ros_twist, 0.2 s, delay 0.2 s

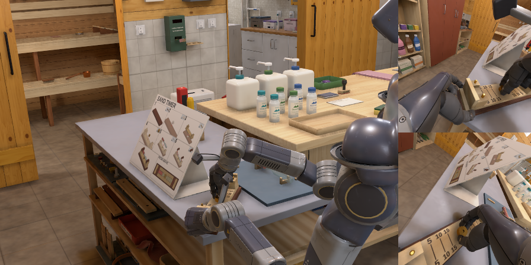R 597 -198 848, 0 1 -100, 71 -70 -1, 17, tips 14 30 124, 24 61 125, 6 62 126, -10 41 57, -22 41 52. L 571 -72 827, 16 -75 -64, -98 -20 0, 35, tips 15 -12 124, 15 -79 125, 6 -45 63, -10 -43 56, -22 -42 51. Base. Camera -52 979 1494, 49 -82 -31, -86 -50 -5

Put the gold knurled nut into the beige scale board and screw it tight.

right_twist: {linear: {x: -0.001, y: 0.002, z: 0.000}, angular: {x: -0.01, y: -0.03, z: -0.84}}
right_gripper: {position: 0.002}
right_thumb: {thumb_x: 0.002, thumb_y: -0.016, thumb_z: 0.008}
right_index: {index_x: -0.001, index_y: 0.005, index_z: 0.000}
right_middle: {middle_x: 0.001, middle_y: 0.005, middle_z: 0.003}
right_ring: {ring_x: 0.002, ring_y: 0.009, ring_z: -0.004}
right_little: {little_x: 0.000, little_y: 0.000, little_z: 0.000}
left_twist: {linear: {x: 0.000, y: 0.000, z: 0.000}, angular: {x: 0.00, y: 0.00, z: 0.00}}
left_gripper: {position: 0.020}
left_thumb: {thumb_x: 0.000, thumb_y: 0.000, thumb_z: 0.000}
left_index: {index_x: 0.000, index_y: 0.000, index_z: 0.000}
left_middle: {middle_x: 0.000, middle_y: 0.000, middle_z: 0.000}
left_ring: {ring_x: 0.000, ring_y: 0.000, ring_z: 0.000}
left_little: {little_x: 0.000, little_y: 0.000, little_z: 0.000}
cmd_vel: {linear: {x: 0.000, y: 0.000}, angular: {z: 0.00}}
